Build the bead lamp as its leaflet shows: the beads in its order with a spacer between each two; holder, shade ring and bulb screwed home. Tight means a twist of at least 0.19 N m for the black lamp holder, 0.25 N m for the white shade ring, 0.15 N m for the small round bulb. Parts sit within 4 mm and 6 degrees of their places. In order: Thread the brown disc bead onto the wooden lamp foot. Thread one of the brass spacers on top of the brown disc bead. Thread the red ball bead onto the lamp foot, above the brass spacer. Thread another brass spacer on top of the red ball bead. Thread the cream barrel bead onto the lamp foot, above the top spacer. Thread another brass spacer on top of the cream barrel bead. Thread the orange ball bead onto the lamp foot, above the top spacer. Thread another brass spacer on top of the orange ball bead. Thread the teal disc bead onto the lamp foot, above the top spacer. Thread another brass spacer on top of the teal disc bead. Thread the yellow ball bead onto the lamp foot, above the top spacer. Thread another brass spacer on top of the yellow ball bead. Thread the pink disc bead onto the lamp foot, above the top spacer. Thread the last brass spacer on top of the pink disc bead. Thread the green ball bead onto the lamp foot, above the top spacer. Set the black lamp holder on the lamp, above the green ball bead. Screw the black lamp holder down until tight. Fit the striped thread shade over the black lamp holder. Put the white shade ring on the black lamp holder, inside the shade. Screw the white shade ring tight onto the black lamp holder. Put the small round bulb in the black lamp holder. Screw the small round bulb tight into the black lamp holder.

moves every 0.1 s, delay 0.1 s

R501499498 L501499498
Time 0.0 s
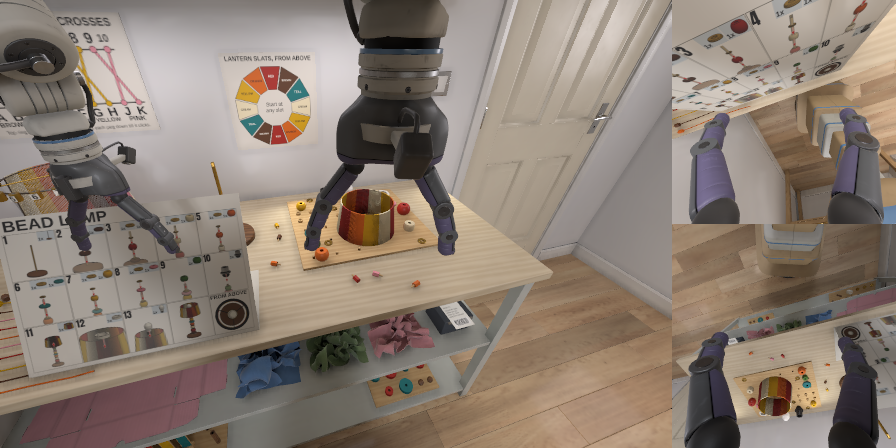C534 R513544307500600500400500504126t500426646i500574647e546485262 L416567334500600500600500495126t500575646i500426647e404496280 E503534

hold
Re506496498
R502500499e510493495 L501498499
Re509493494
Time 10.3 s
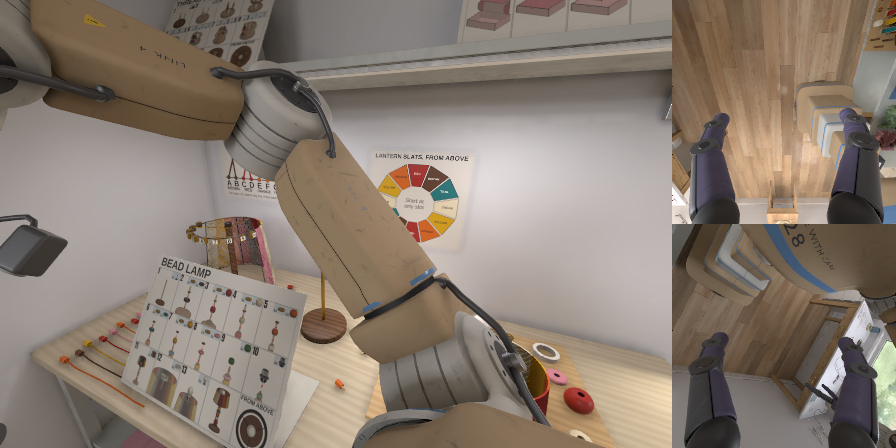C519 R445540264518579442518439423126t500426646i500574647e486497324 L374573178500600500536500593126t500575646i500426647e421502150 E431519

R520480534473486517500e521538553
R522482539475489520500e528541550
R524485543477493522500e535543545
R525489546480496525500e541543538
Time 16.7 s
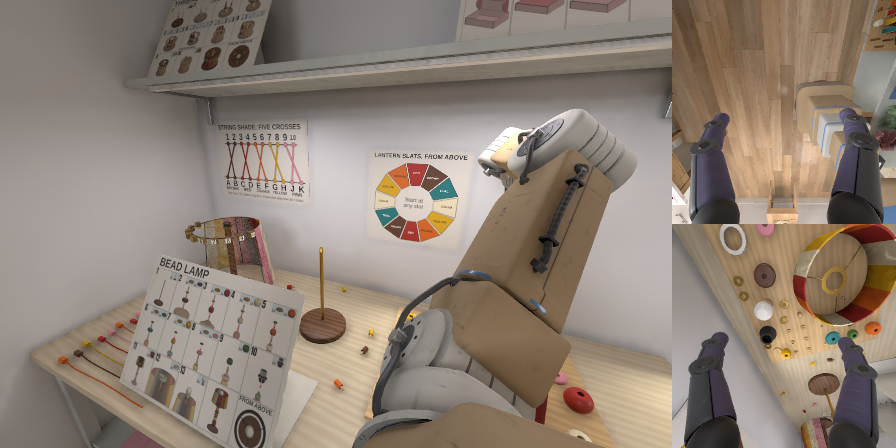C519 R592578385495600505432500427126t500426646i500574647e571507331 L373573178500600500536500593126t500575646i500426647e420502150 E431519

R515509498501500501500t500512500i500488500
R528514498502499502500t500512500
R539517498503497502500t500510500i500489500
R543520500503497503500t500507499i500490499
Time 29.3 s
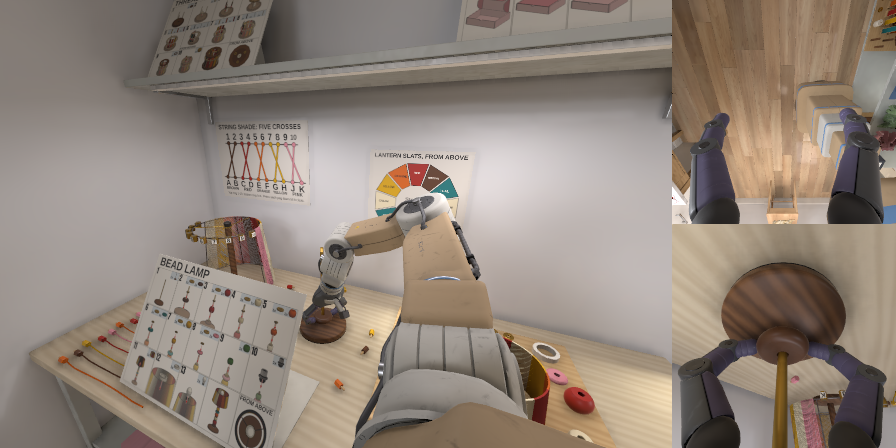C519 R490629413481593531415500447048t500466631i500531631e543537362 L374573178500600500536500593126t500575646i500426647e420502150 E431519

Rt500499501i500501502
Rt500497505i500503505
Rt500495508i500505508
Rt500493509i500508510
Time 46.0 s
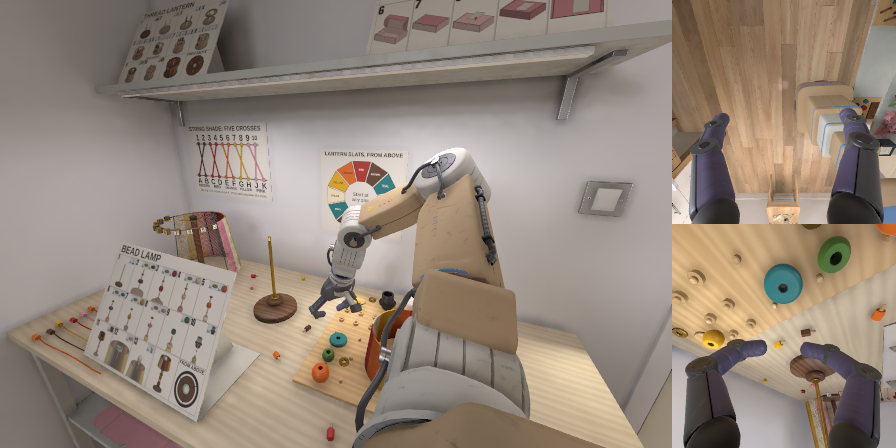C519 R496616402481593531415500448035t500474630i500525630e547518355 L373572178500600500536500593126t500575646i500426647e419502151 E431519

hold
hold
R511495496500501500500t500493501i500508502
R519492494500503500500t500489506i500511506 L501500499
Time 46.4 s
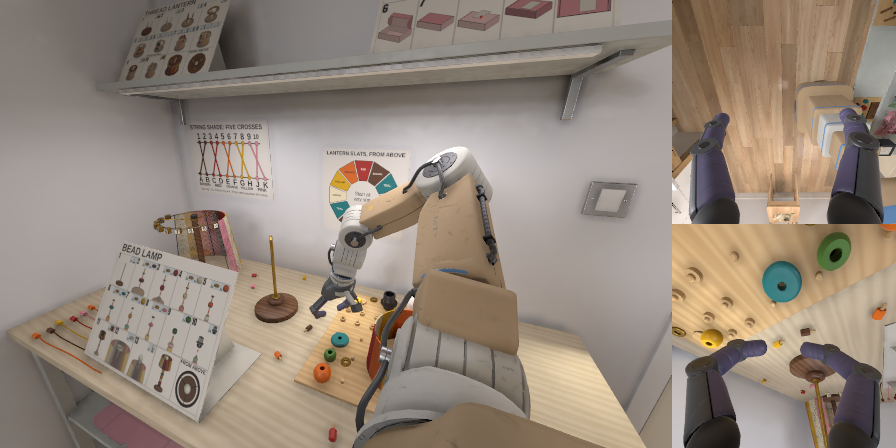C519 R497616402481593531415500448035t500474630i500525630e548518354 L374573178500600500536500593126t500575646i500426647e420502150 E431519

R530484494502512501500
R541478494503520501500t500495504
R548474495503524501500
R548475497502525501500
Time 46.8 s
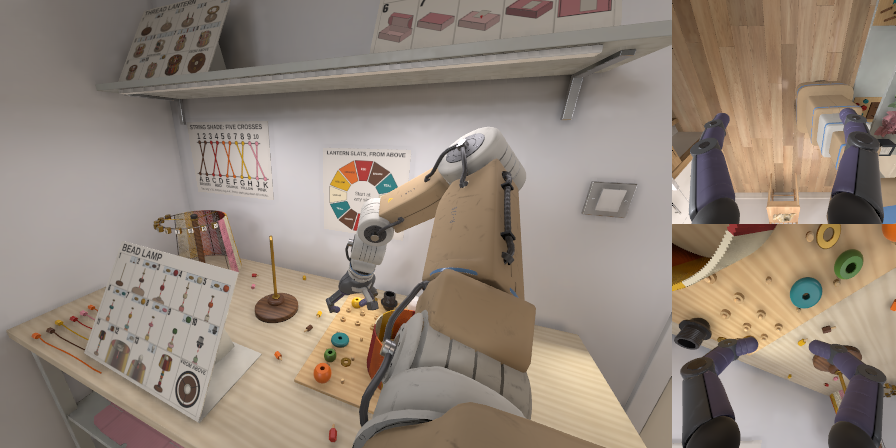C519 R512609400487592537406500467056t500463636i500536636e554511348 L374573178500600500536500593126t500575646i500426647e420502150 E431519

R549477498502525500500
R549480497502524500500 L500499499
R551483495503524500500
R552486493503523499500
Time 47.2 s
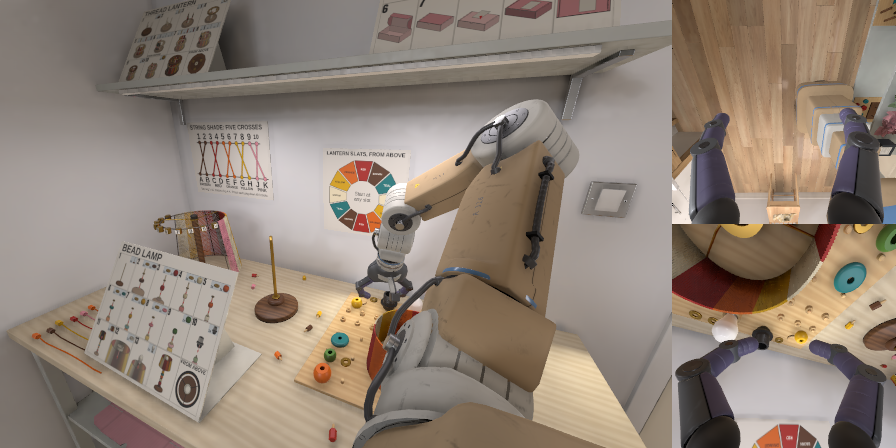C519 R530601400499591542400499498056t500463636i500536636e561504337 L373573178500600500536500593126t500575646i500426647e420502150 E431519

R552491490502522499500
R552495488502521499500e507493484
R550499484502520499500
R549503480502519498500
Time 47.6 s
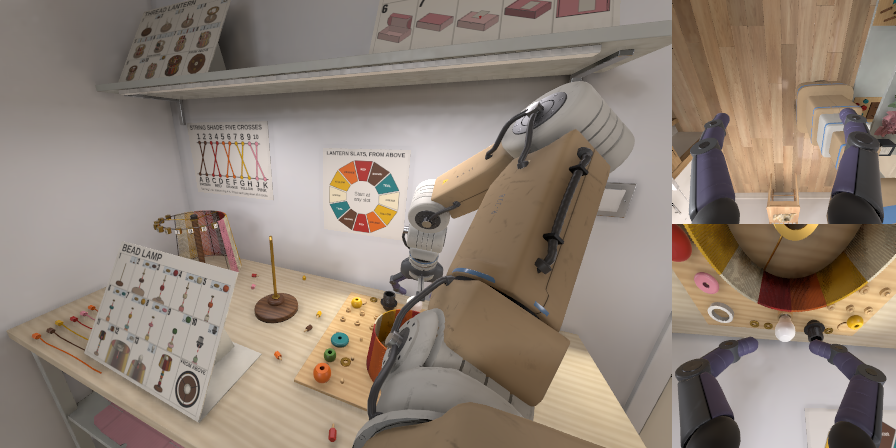C519 R556598395515589543406499535056t500463636i500536636e566500329 L373573178500600500536500593126t500575646i500426647e420502150 E431519

R546509476502518498500
R543513473502518499500
R539519470501517499500
R534523468501516498500
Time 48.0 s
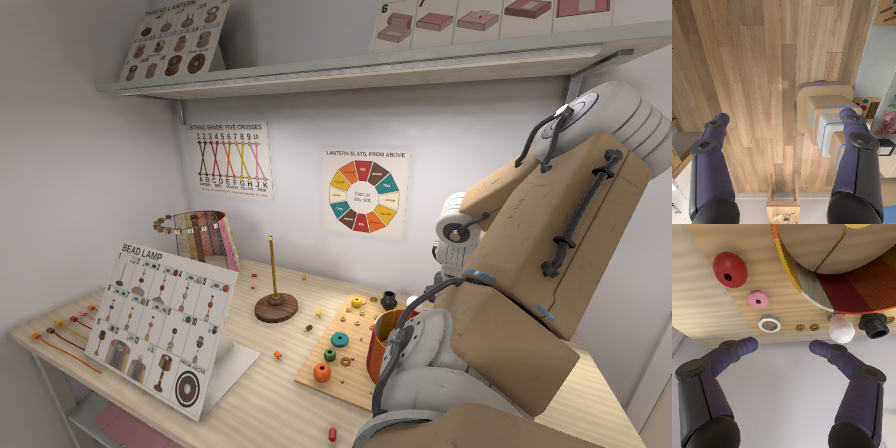C519 R573602387527587541418499557056t500463636i500536636e571501323 L373573178500600500536500593126t500575646i500426647e420502150 E431519

R528530468501516498500
R521534472501515498500
R513535478501511499500
R507530487500507499500
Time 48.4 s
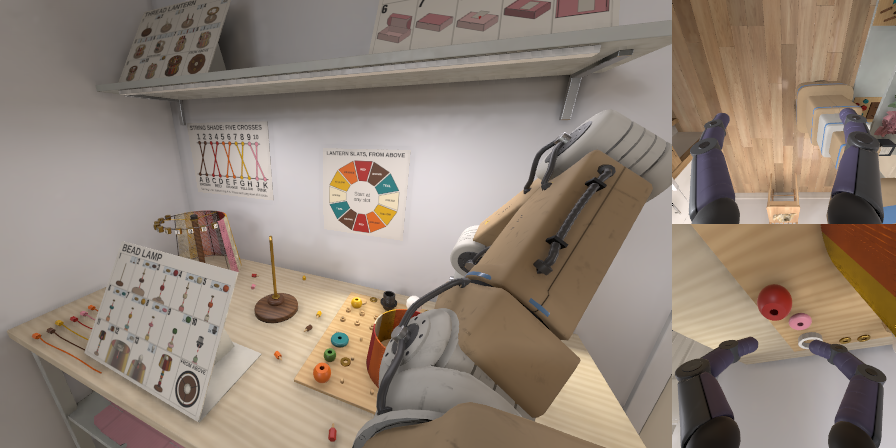C519 R586616373538586534434499575056t500463636i500536636e576507325 L373573178500600500536500593126t500575646i500426647e420502151 E431519

R503521493
R501512497
R500504498
hold
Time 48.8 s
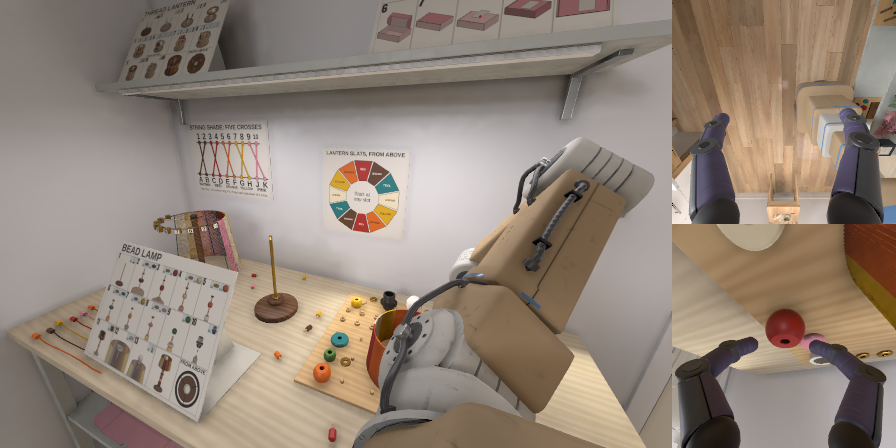C519 R588625371540586532438500578056t500463636i500536636e577514331 L373573178500600500536500593126t500575646i500426647e420502150 E431519

hold
R501499499
R501500499
R501504500
R502508502e503510504
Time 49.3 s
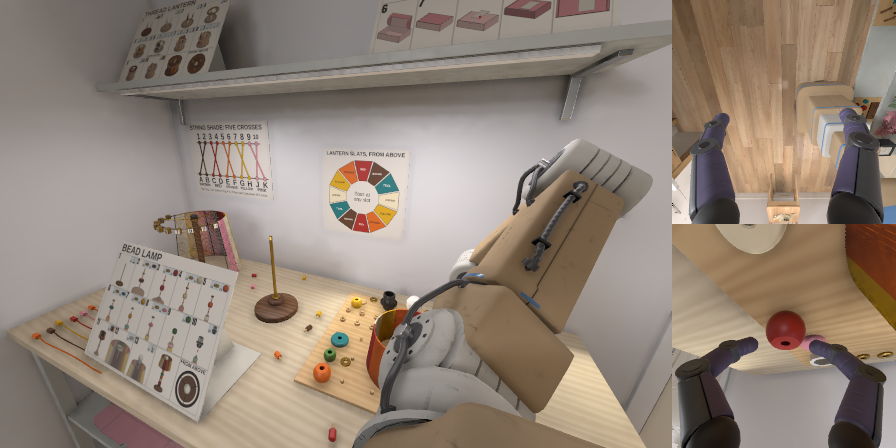C519 R588625371540586532438500578056t500463636i500536636e577515331 L373573178500600500536500593126t500575646i500426647e420502151 E431519

R502510502
R501511500
R500508499
R500505498
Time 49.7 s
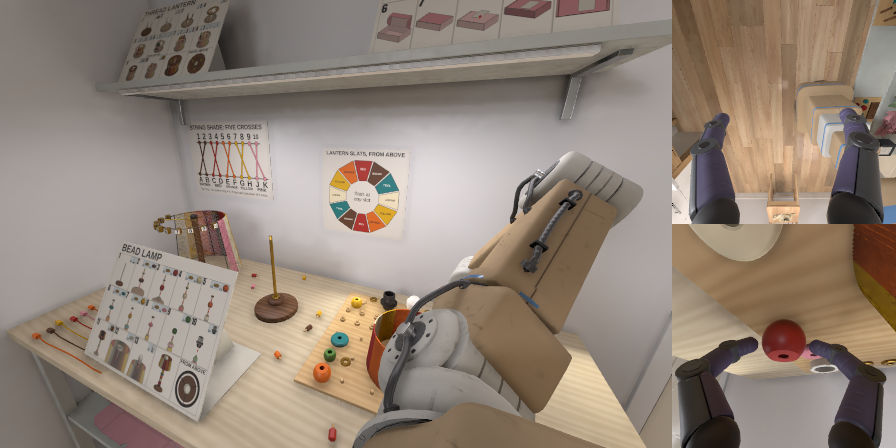C519 R588630372540586532438500578056t500463636i500536636e578519333 L373572178500600500536500593126t500575646i500426647e420502151 E431519

R500502499
R501500499
hold
hold
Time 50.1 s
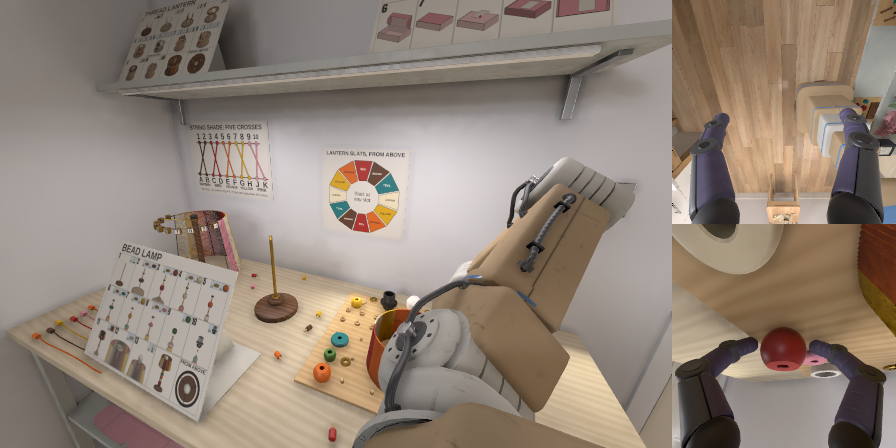C519 R588632371540586532438500578056t500463636i500536636e578520334 L373573178500600500536500593126t500575646i500426647e420502151 E431519

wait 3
R502498498
hold
hold
R500499499
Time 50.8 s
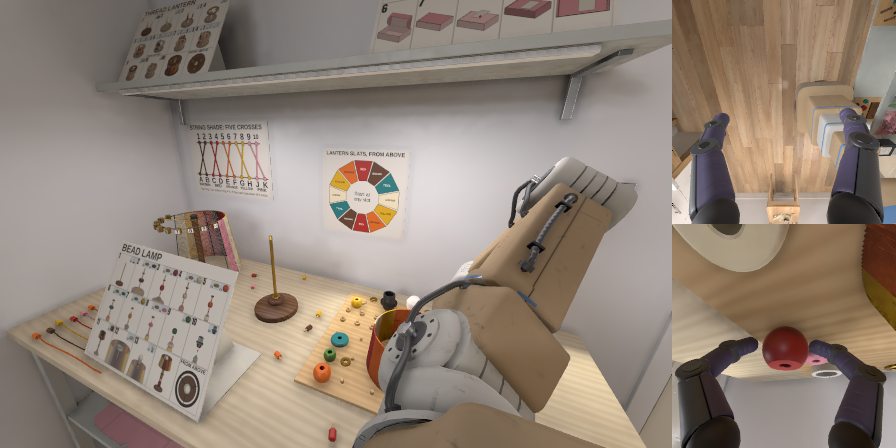C519 R588632371540586532438500578056t500463636i500536636e578520334 L373573178500600500536500593126t500575646i500426647e420502151 E431519

hold
Rt500505495i500495495
Rt500505494
Rt500504495
Ri500496498
hold
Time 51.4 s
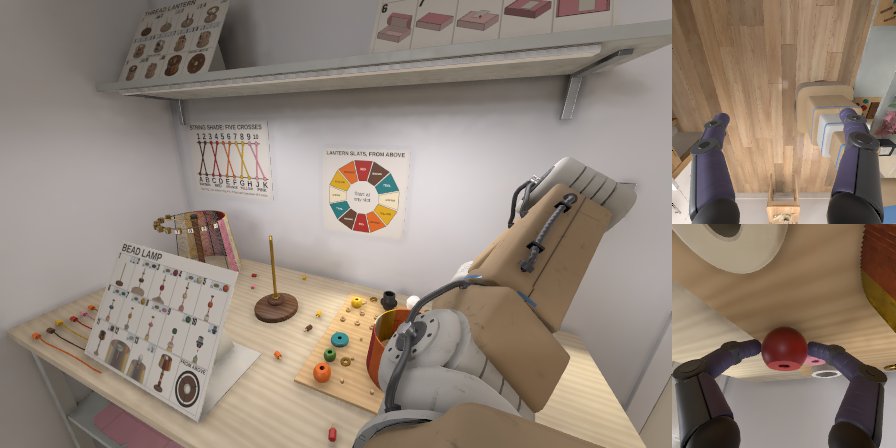C519 R588632371540586532438500578046t500468630i500531631e578520334 L373573178500600500536500593126t500575646i500426647e420502151 E431519

Rt500501500i500496500
Rt500503500i500497500
Rt500500501i500498499
Rt500503500i500492497
Rt500507498i500487494
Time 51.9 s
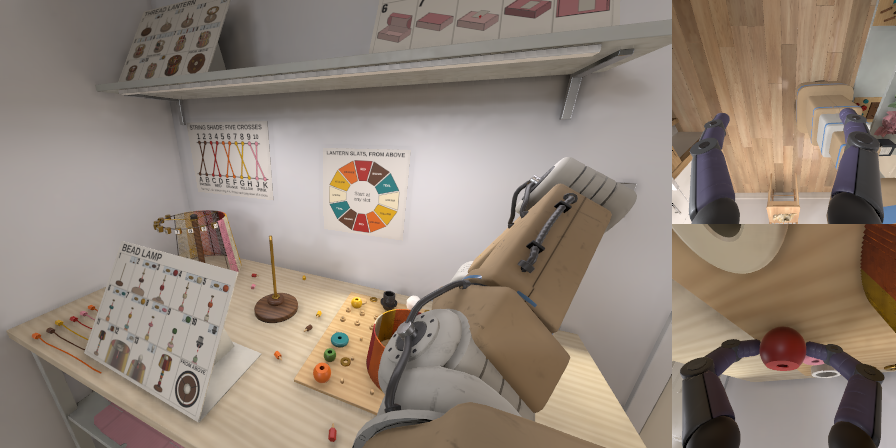C519 R588632371540586532438500578043t500469630i500528631e578520334 L373573178500600500536500593126t500575646i500426647e420502151 E431519

Rt500509497i500486494
Rt500510496i500487495
hold
Rt500508496i500488496
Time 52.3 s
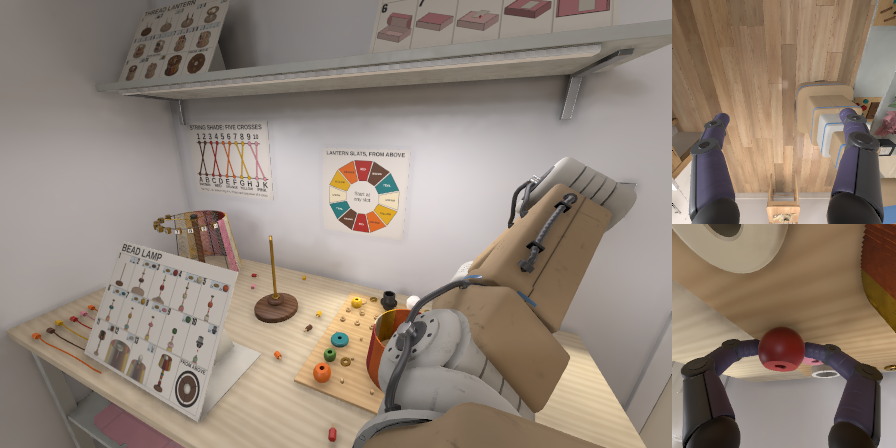C519 R588632371540586532438500578040t500469630i500526629e578520334 L373572178500600500536500593126t500575646i500426647e420502151 E431519

Rt500507497i500490497
Rt500505498i500492498e503502498
Rt500504498i500493498e508506494
Ri500494498e511508491
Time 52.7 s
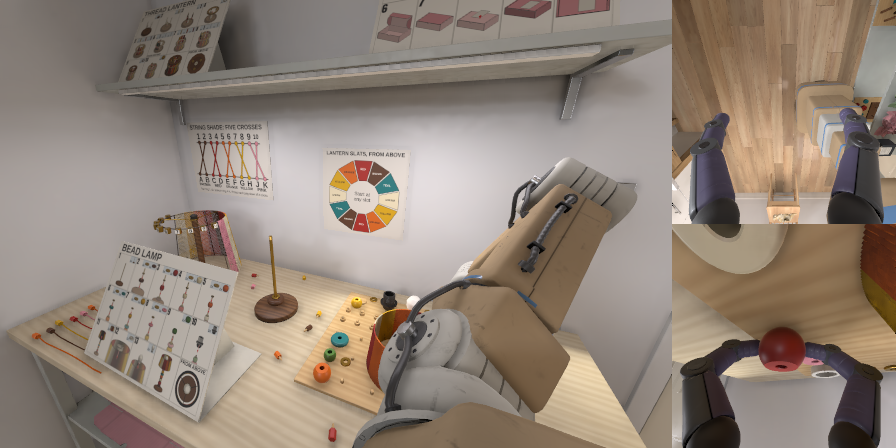C519 R588632371540586532438500578041t500469630i500526630e578520334 L373573178500600500536500593126t500575646i500426647e420502150 E431519

R501497499i500494499e510507491
R501492499t500504499i500495499e505501493
R500484499
R499471501500498500500i500494498
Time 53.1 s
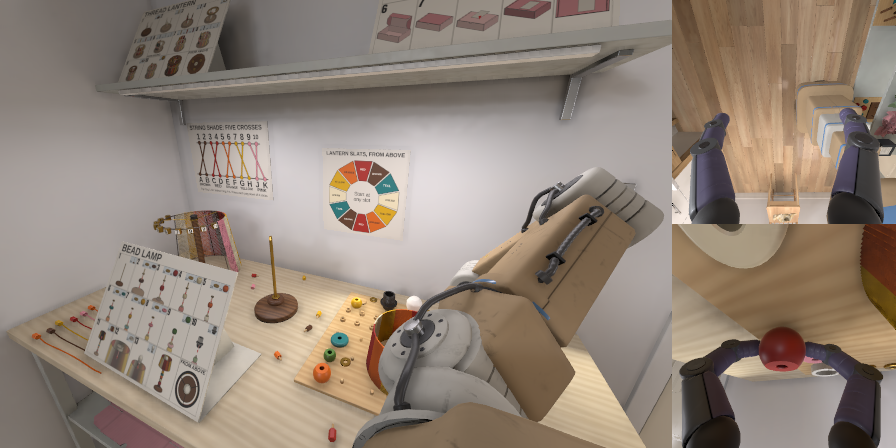C519 R588631371540586532438500578041t500469629i500527631e582523330 L373573178500600500536500593126t500575646i500426647e420502150 E431519

R497459505500496500500
R492455510500493500500
R486456516501490500500
R482462519500490500500e509501484
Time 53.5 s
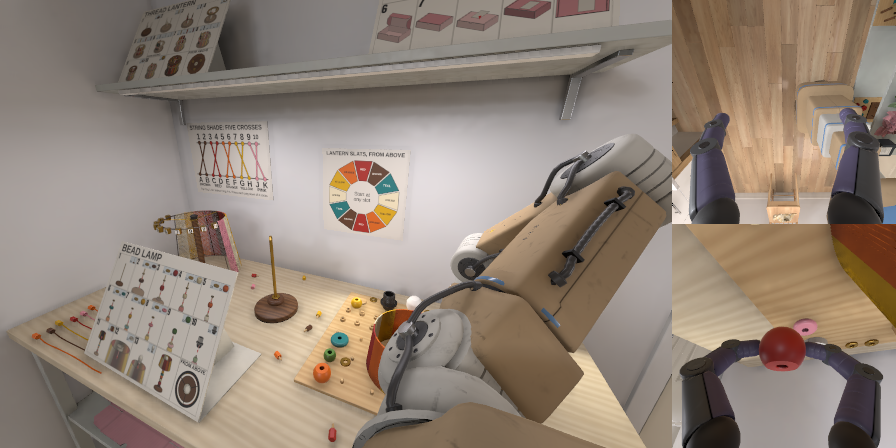C519 R587618373539586534434500575041t500469630i500527631e580512323 L373573178500600500536500593126t500575646i500426647e420502151 E431519

R480466520500490500500e518519489
R477467522500490501500e508510499
R472467523500489500500e492494509
R465467523501488500500e489493512
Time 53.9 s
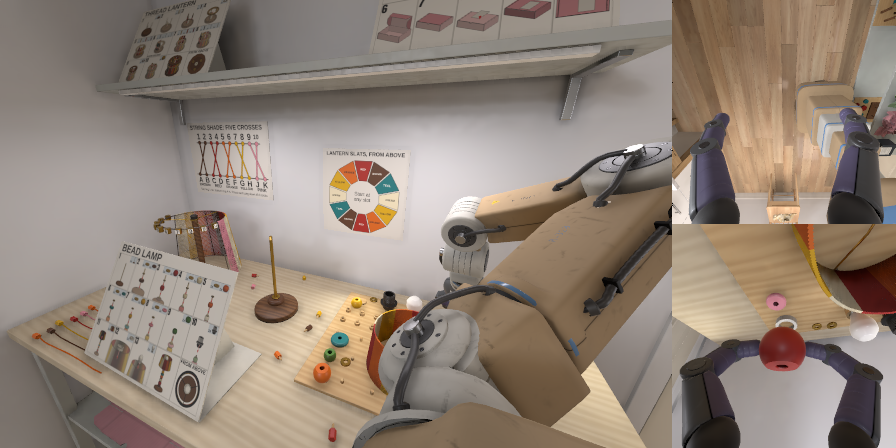C519 R577600383532586540422500563041t500469630i500527631e583513319 L373573178500600500536500593126t500575646i500426647e420502151 E431519

R463469521501487500500e489493512
R462469519500485500500
R461470518500484500500
R460471517501484501500
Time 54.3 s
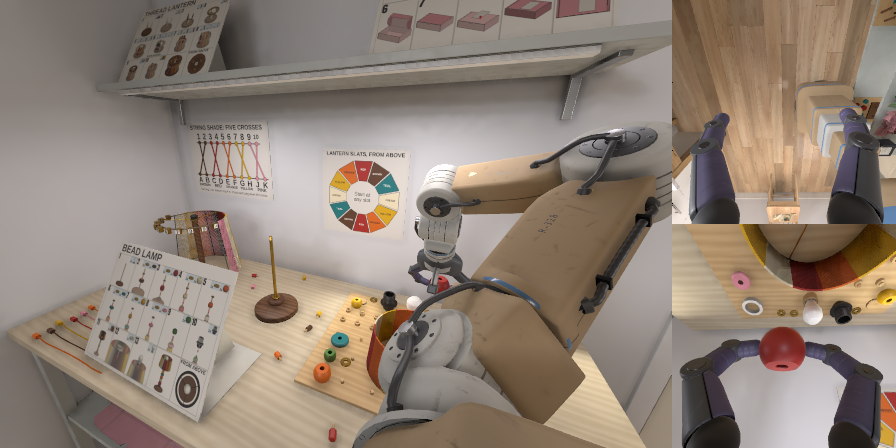C519 R563589391525586545413500549041t500469630i500527631e578509324 L373573178500600500536500593126t500575646i500426647e420502150 E431519

R459471515501483501500
R458472514500482500500
R458472513500482500500
R457473512501481501500
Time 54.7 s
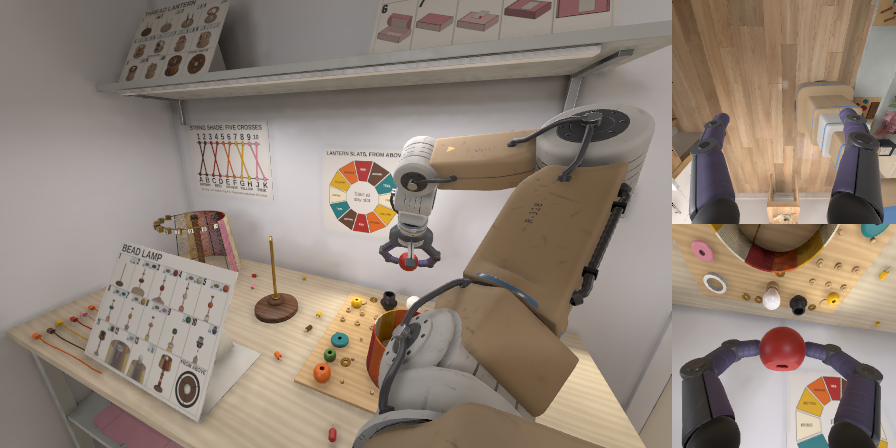C519 R543575400512586550403500523041t500469630i500527631e572505328 L373573178500600500536500593126t500575646i500426647e420502150 E431519

R456474511501480501500
R456476511500479500500
R456478511500479500500
R453480511501478501500e482502517
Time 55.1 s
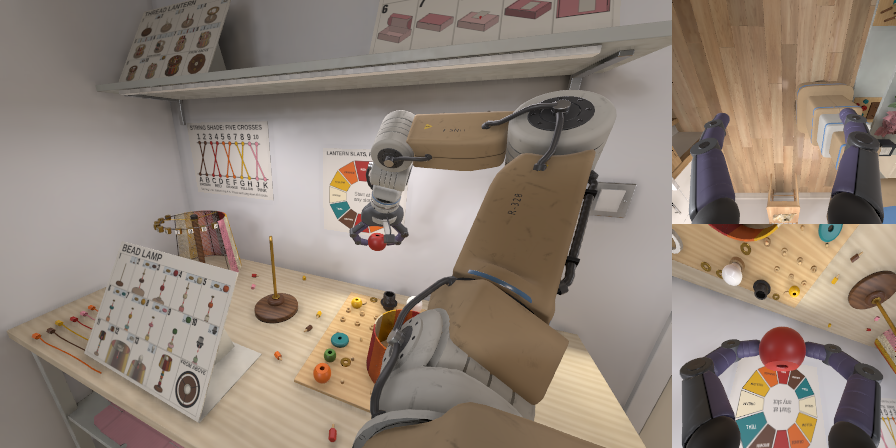C519 R523565405497586551400501494041t500469630i500527631e564501332 L373573178500600500536500593126t500575646i500426647e420502150 E431519

R453483510501477501500e481503518
R454490511500477501500
R455496511500479501500
R464506508501485501500
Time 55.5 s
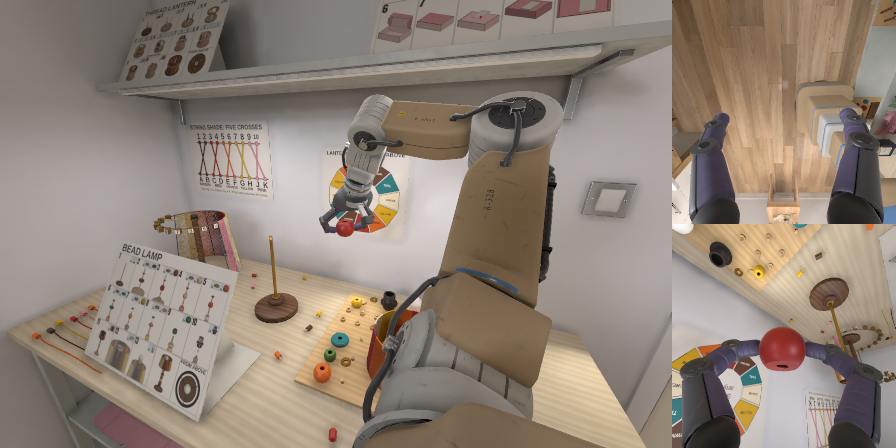C519 R502558410480586547408500461041t500469630i500527631e555501339 L373573178500600500536500593126t500575646i500426647e420502150 E431519

R476514505501492501500
R489514502
R496510501
R500505499
